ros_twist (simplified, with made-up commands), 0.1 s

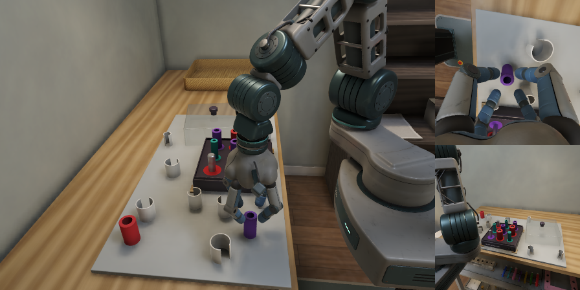R 374 60 94, 0 0 -100, 80 -60 0, 45, tips 0 -32 158, 32 0 158, 0 32 158, -32 0 157. Base. Camera 370 536 552, 12 -84 -52, -99 -12 -4

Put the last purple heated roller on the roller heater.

twist: {linear: {x: 0.009, y: 0.002, z: -0.064}, angular: {x: 0.00, y: 0.00, z: 0.00}}
gripper: {position: 0.035}
thumb: {thumb_x: 0.000, thumb_y: 0.010, thumb_z: 0.000}
index: {index_x: 0.000, index_y: 0.000, index_z: 0.000}
middle: {middle_x: 0.000, middle_y: -0.010, middle_z: 0.000}
ring: {ring_x: 0.000, ring_y: 0.000, ring_z: 0.000}
cmd_vel: {linear: {x: 0.000, y: 0.000}, angular: {z: 0.00}}
